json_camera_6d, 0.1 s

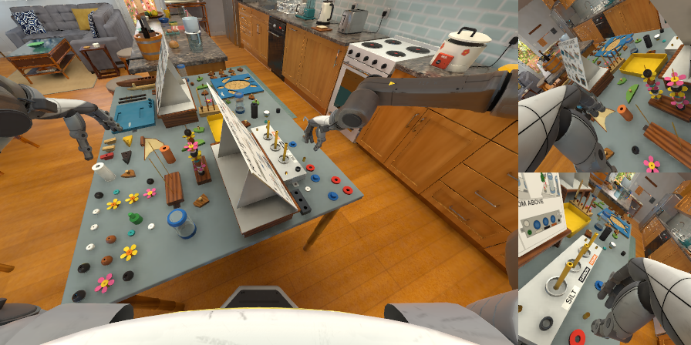R 210 -114 683, -1 63 78, -34 -73 59, 29, tips 15 27 135, 25 76 137, 6 68 133, -11 43 71. L -437 -91 487, 0 64 77, 0 77 -64, 104, tips 9 10 133, 25 -112 135, 7 -113 135, -11 -113 131. Base. Head 0 50. Camera 599, 0 -64 -77
{"right": {"position": [0.210, -0.114, 0.683], "rotation": [-0.940, 0.261, -0.218, -0.340, -0.735, 0.587], "gripper": 0.029, "thumb": [0.015, 0.027, 0.135], "index": [0.025, 0.076, 0.137], "middle": [0.006, 0.068, 0.133], "ring": [-0.011, 0.043, 0.071]}, "left": {"position": [-0.437, -0.091, 0.487], "rotation": [1.000, -0.002, 0.000, 0.002, 0.768, -0.641], "gripper": 0.104, "thumb": [0.009, 0.010, 0.133], "index": [0.025, -0.112, 0.135], "middle": [0.007, -0.113, 0.135], "ring": [-0.011, -0.113, 0.131]}, "base": [0.000, 0.000, 0.000], "head": [-0.001, 0.874]}

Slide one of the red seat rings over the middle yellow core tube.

{"right": {"position": [0.210, -0.114, 0.683], "rotation": [-0.940, 0.261, -0.218, -0.340, -0.734, 0.588], "gripper": 0.061, "thumb": [0.009, -0.005, 0.135], "index": [0.018, 0.108, 0.136], "middle": [0.006, 0.046, 0.094], "ring": [-0.011, 0.043, 0.071]}, "left": {"position": [-0.437, -0.091, 0.487], "rotation": [1.000, -0.002, 0.000, 0.002, 0.768, -0.640], "gripper": 0.104, "thumb": [0.009, 0.010, 0.133], "index": [0.025, -0.112, 0.135], "middle": [0.007, -0.113, 0.135], "ring": [-0.011, -0.113, 0.131]}, "base": [0.000, 0.000, 0.000], "head": [-0.001, 0.874]}
